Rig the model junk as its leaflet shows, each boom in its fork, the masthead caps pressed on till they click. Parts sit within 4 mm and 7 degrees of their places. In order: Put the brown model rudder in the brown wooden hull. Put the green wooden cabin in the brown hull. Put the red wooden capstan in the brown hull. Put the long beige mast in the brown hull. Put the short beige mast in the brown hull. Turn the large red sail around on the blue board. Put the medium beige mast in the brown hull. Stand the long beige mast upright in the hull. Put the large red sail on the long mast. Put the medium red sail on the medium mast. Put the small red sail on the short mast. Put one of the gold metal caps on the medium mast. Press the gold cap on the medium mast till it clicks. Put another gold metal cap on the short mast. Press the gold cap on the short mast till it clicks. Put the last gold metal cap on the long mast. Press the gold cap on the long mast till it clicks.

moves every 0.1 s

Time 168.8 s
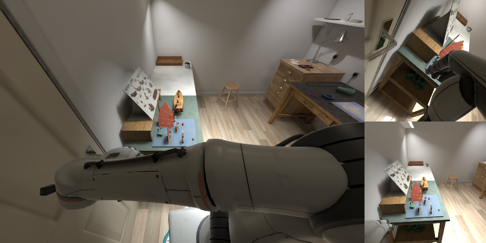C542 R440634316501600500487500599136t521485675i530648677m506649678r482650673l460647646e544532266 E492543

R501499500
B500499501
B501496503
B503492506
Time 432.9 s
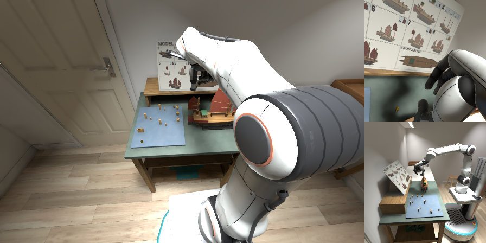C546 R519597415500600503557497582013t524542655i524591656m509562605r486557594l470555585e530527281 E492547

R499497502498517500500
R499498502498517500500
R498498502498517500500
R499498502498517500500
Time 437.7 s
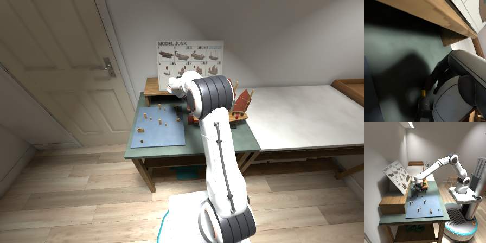C546 R525658418520593469581502559005t524547655i525586656m509562605r486557594l470555585e516547326 E492547

hold
Rt500504500i500495500
Rt500500499i500499499l500500499
R500497499t501502498i501497498m500500496r500500496l500500497
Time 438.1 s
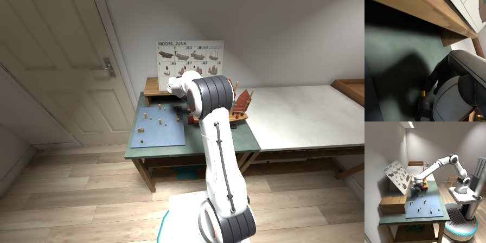C546 R525658418520593469581502559002t524549655i525583657m509562605r486557594l470555585e516547326 E492547

R500494499l501500496
R501490499t501504498i501496499m500500495r500500496l501501496
R501489499i500498500m500500495r500500496l501501496
R501488499t500502500r500500496l500501496
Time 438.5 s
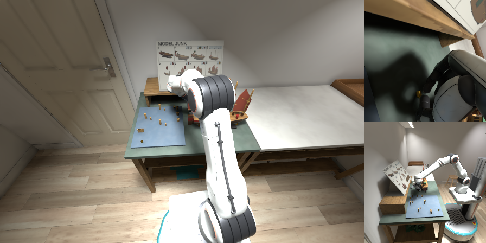C546 R525655418520593469581502559000t525552653i527579655m509562599r486557588l470556580e516546325 E492547

R501489499t499500502i499500502m499500507r499500505l500499505
R500493499t500503502i500497502
Rt500504501
Rt500505500i501495500r500500502
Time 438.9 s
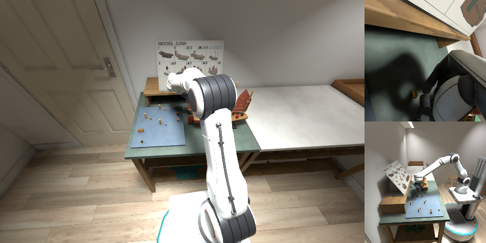C546 R525652418520593469581502559000t525555655i526577657m509561605r486557593l470555585e516546324 E492547

Rt500505500
Rt500503500
R500500500500501499500t500498500i499503499
R499501500500503499500t500489500i498511499
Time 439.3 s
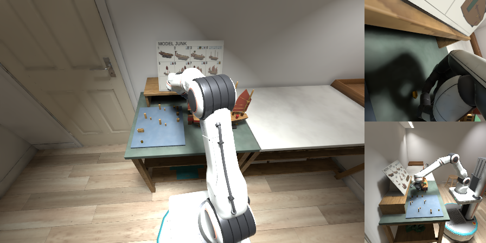C546 R525652418520593468581502558000t524557655i527576658m509562606r486557594l470555585e516546325 E492547

R498501499500503499500t500485500i498515499
R499501499499503499500
R499502499
R500502499
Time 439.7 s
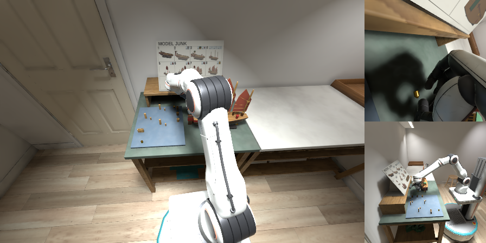C546 R524653418520592467584501555012t524543655i525591657m509562606r486557594l470555585e515548327 E492547

R501502499
R501504499
R501505499
R501506499
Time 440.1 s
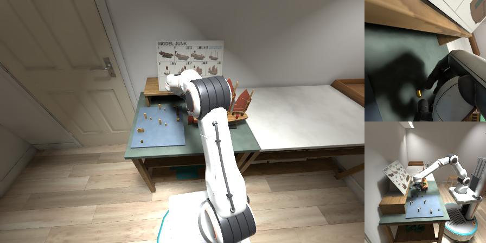C546 R524655418520592467584501555013t524542655i525591657m509562606r486557594l470555585e515548327 E492547

R501506500
R500506500
R500504499
R501502499
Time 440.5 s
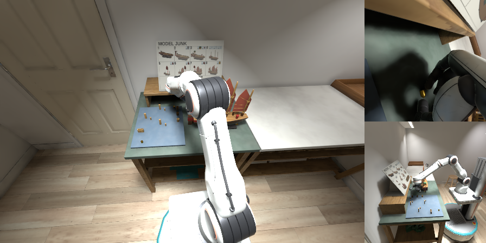C546 R524658418520592467584501555013t524542655i525591657m509562606r486557594l470555585e514549328 E492547

R501501499
hold
R500500499
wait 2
Rt500507499i500497500
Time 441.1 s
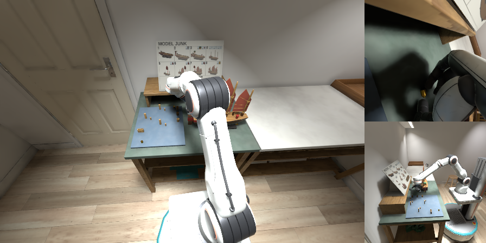C546 R524658418520592467584501555013t524542655i525591656m509562606r486557594l470555585e514549328 E492547

R500498499t500509499i500495500
Rt500507500
R501499500t500502500i501495500
Ri501495500
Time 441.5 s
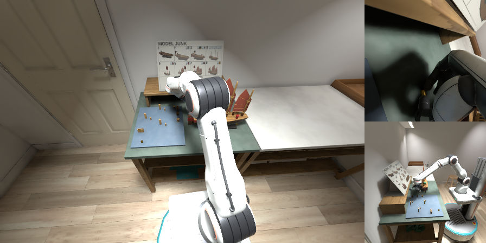C546 R525658418520592467584501555002t524550655i525586657m509562605r486557594l470555585e514549328 E492547

Rt500501500i501495500
Rt500502500i500495500
Rt500503500i500499500
R500499500500498500500t500500499i500498499m500500499l500500499
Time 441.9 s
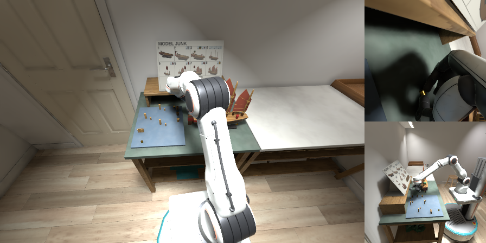C546 R525658418520592467583501555000t524552655i526583657m509562605r486557594l470555585e515549328 E492547

R499499502500495500500t500501498i500497498m500500496r500501496l500501497
R499499503500493500500m500499495r500500496l501500496
R499499503501492500500t500502499i500497499m500500495r500500496l501501496
R499499503501491500500i500499500m500500495r500500496l501501496
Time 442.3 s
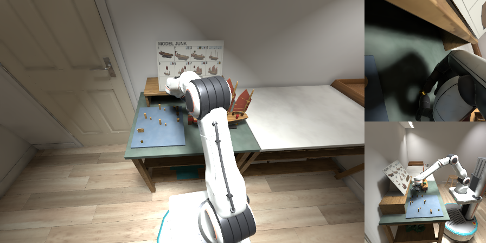C546 R524658419524592469577501564000t524552653i526580656m509561600r486557589l470556580e515548327 E492547

R498499504500491500500i500499500m500500496r500500496
R498499505500491500500t501503500i500498500m500500496r500501496l500501497
R499499504501491500500i500498499m500500496r500501496l500501497
R499499503501492500500i500498499l500501497
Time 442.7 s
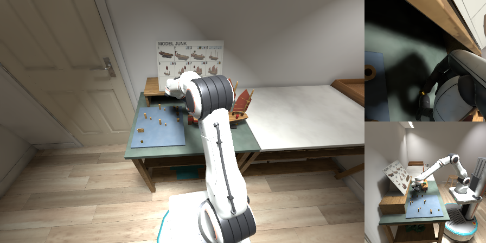C546 R523658422528592473567501574000t524552654i526580656m509562594r486558584l469558576e515546325 E492547

R499500503500492500500t501503499i501497499m500501497r500501497
R499500503500493500500m500502498r499502498
R500499503501495501500l500501499
R500499502501497501500t501504499
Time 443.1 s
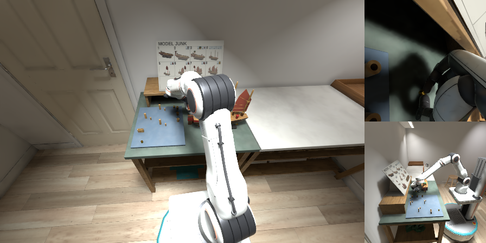C546 R523657424530592476560501580000t524552654i527579656m509563592r485559582l469559574e516545323 E492547

Rt501503499i500498500
R501500499t501502499i500499500m500499502r500500501l501499501
Rm500499503r500500502l501499502
R501499499m500499503r500500503l501499503
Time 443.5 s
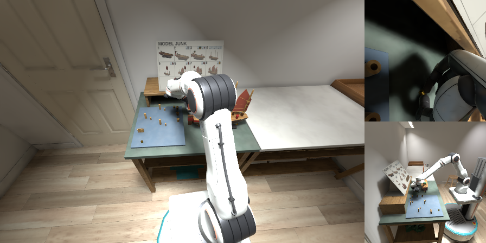C546 R523657424530592476560501580000t524552654i526579656m509562594r486559583l469558576e516545323 E492547

R501497498m500500502r500500502
R501494497
R500492497t500503499m500500501
R500491497m500500501r500500501
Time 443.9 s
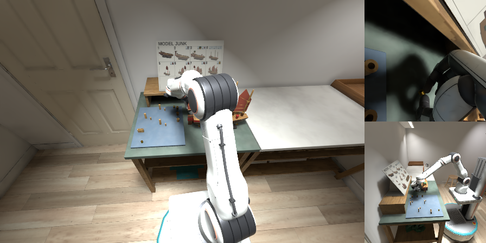C546 R523655423530592476560501580000t525552654i526580657m509562595r486559585l469558577e516544322 E492547

R501489497
R501489497
R501494497
hold
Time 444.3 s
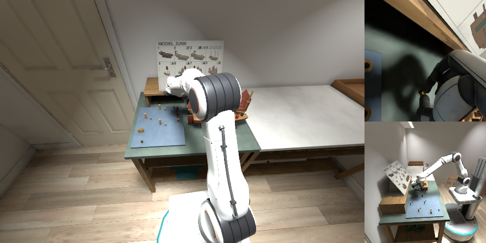C546 R523652422530592476560501580000t525553654i526580657m509562596r486559586l469558577e517543320 E492547

hold
R499498499
R494494497
R488490494
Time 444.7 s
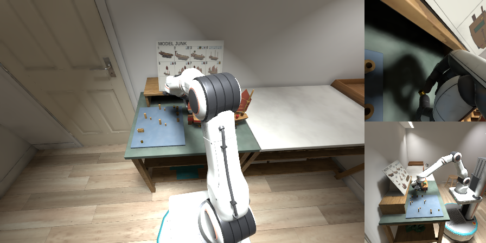C546 R521651421530592476560501580000t525553654i526580657m509562596r486559586l469558577e516542319 E492547

R483486492
R481485490
R476484489499502500500
R470484487499504500500
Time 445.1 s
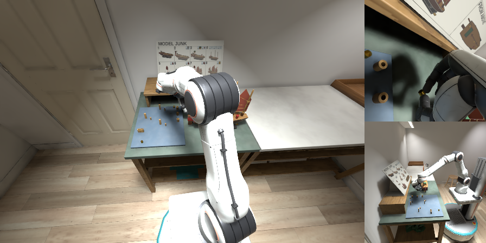C546 R511644417530592476561501579000t525553654i526580657m509562596r486559586l469558577e514541316 E492547

R465485485499505500500i500498499
R463486484499507500500t501503499i500497499r500500499
R463487483499510500500m500500499r500500498l500500499
R463489482499513501500t500504498m500501497r500501497l500500498
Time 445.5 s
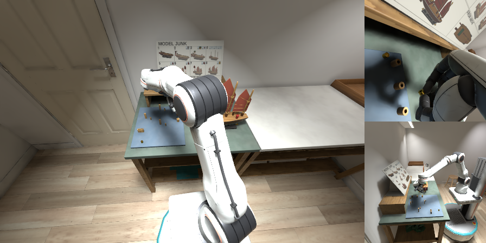C546 R495638410527592473571500571000t525553655i526579657m509562595r486559585l469558577e508542315 E492547

R472494483499515501500t500504498i500497499l500501498
R483498485499516501500m500501497r500501498l501501498
R491501486498516501500
R495502487498516500500
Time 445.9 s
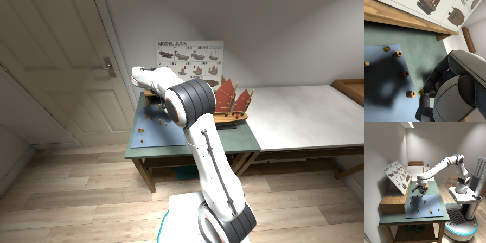C546 R487638403519593467585501552000t524553655i526579657m509563592r486560582l470559575e503546318 E492547

R497503487499516500500
R498503487499517501500
R498502487499517501500
R498503488499516500500
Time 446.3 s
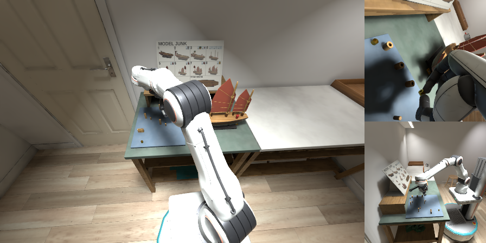C546 R484639398510593464596501529000t524553655i526579657m509563592r486560582l470559575e501549321 E492547

R498503487499516500500
R498503487499516500500
R498502487499516501500
R498503487499516501500
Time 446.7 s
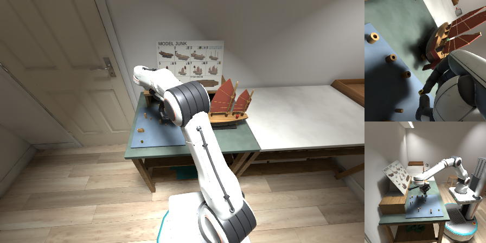C546 R482640392500593463600502505000t524553655i526579657m509563592r486560582l470559575e501551324 E492547

R498502487499516500500
R498503487499516500500
R498503487499516501500
R498502486499516501500
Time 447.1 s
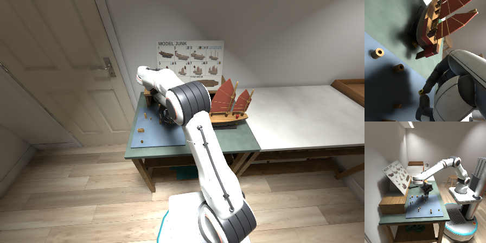C546 R480642386491593463598502480000t524553655i526579657m509563592r486560582l470559575e502551325 E492547

R498501486499516500500
R498502487499516500500r499500499
R498502487499516501500
R498502486499516501500
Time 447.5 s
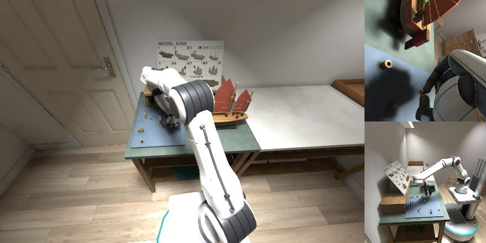C546 R478643381482592466590502456000t524553655i526579657m509563592r485560582l469559574e504550325 E492547

R497502486500516501500
R497503486500515500500
R498504486499515500500
R499508488499513501500
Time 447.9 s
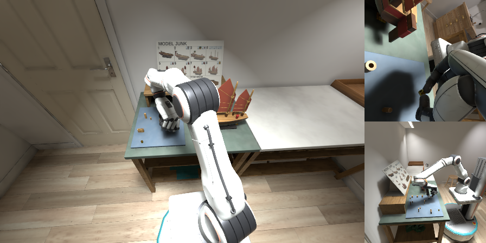C546 R476645375475593472577501436000t524553655i526579657m509563592r485560582l469559574e507548323 E492547

R499512493500508501500
R500514497500504501500
R501509498
hold
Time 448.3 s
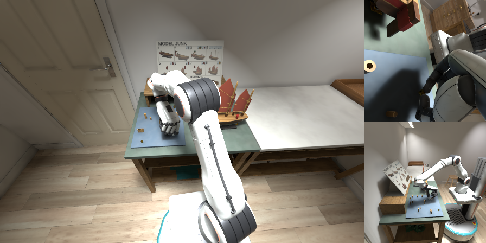C546 R476650374473592473573502432000t524553655i526579657m509563592r485560582l469559574e507548324 E492547

hold
Rt500503498i500498499m500500501
Rm500499502r500500502l501499501
Rm500499503r500499503l501499502
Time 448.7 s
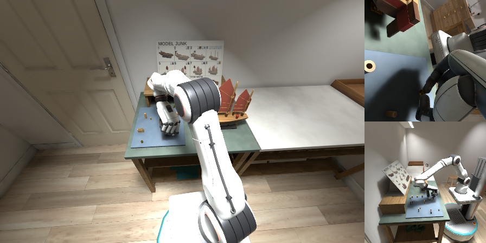C546 R476650374472592473573502432000t524553654i526579657m509563593r485560583l469558575e507548324 E492547

Rm500499503l501499503
hold
hold
R501504499
R501509499
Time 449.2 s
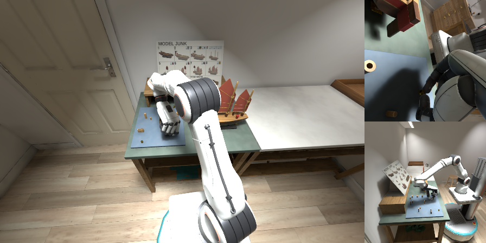C546 R476651374472592473573502432000t524553654i526580657m509562595r486559585l470557577e507548324 E492547

R501510499
R501506499
R501502499
hold
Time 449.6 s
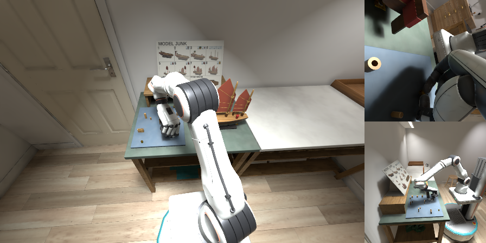C546 R476654374473592473573502432000t524553654i526580657m509562595r486559585l470557577e507549325 E492547

hold
Rt500502499i500498499m500500501r500500501
Rt500501500i500499500r500500501
Rt500499500i500501500m500500499r500500499
Ri500502500m500500499r500500499
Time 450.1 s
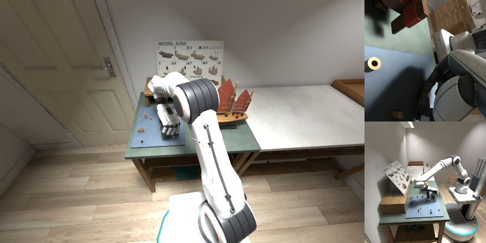C546 R476654374472592473573502432000t524552655i526580657m509562595r486559585l470557578e507549325 E492547

Rt500498500i500502500
Rt500497500i499503500m500500501
Rt500492500i499508500m500500503r500500503l500499502
Rl501498504
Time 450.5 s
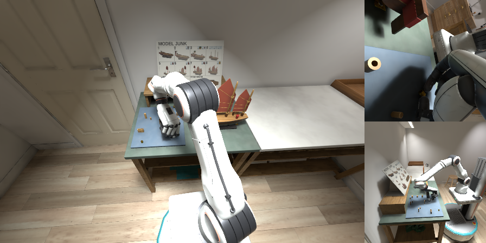C546 R476654374472592473573502432006t524547655i525586657m509562597r486559587l469557579e507549325 E492547

Rm500500503l501498504
Rm500500507r500500503l501499503
Rm500500507r500500503l500500503
Rm500499504r500500503
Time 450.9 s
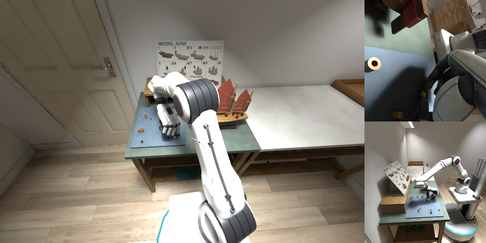C546 R476654374472592473573502432010t524544654i525589657m509561604r486559591l470555583e507549325 E492547

Rm499500502r500500502l500500502
Rr500499502
Rm500501501
hold
Rr500499501
hold
R501494500
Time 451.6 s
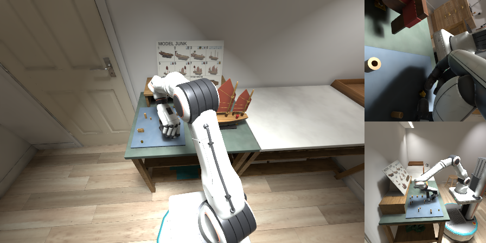C546 R476654374473592473574502432011t524544654i525590657m509562605r486557594l470555585e507549325 E492547

R501487499
R501482499
R501481499
R501483499
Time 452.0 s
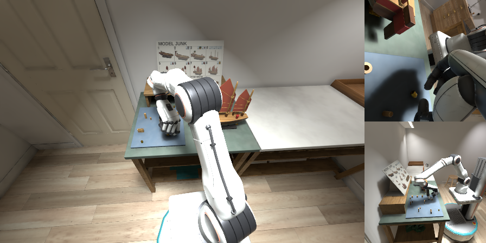C546 R476646374472592473573502432011t524544654i525590657m509562605r486557594l470555585e508547323 E492547

R501487499
R501493499
hold
hold
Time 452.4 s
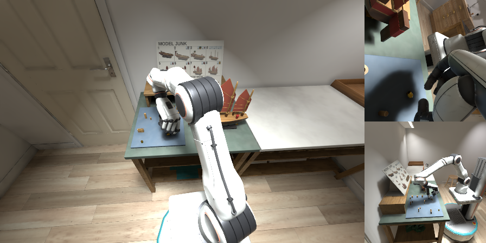C546 R476644374472592473573502432011t524544654i525590657m509562605r486557594l470555585e508546322 E492547

R501498500500492500500t500499500i499501499
R501497501500485500500
R500497501499483500500i500501500
R501497501499482500500
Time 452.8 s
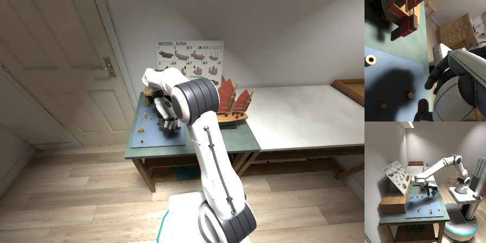C546 R476643375478592467586502449012t524543654i525591656m509562605r486557594l470555585e506547322 E492547

R500496501499482500500
R501496501499483500500
R501497501499483500500
R500497500499483501500
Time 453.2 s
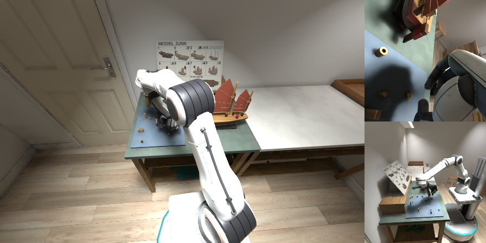C546 R477642375488591460597502475012t524543654i525591657m509562605r486557594l470555585e503547321 E492547

R500497500499483501500
R501497501499483500500
R500497501499483499500
R500497500499482500500
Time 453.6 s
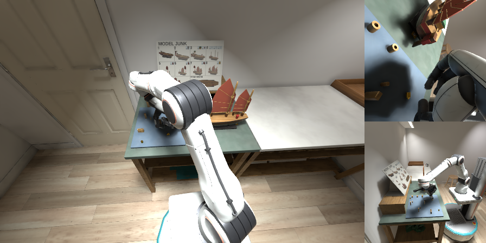C546 R477641375499590456600502501012t524543654i525591657m509562605r486557594l470555585e501547318 E492547

R500497500498483500500
R500497500498483499500
R500498500499483499500
R501498499499483500500
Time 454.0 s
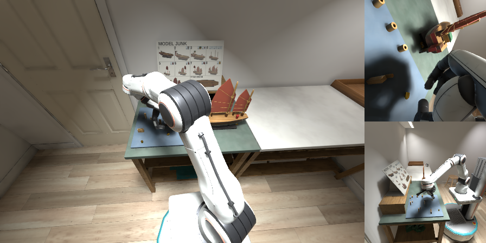C546 R477640376511588454596502527012t524543654i525591657m509562605r486557594l470555585e499545315 E492547

R501498500498483499500
R500498500498483499500
R500498499499483499500
R501498499499483499500
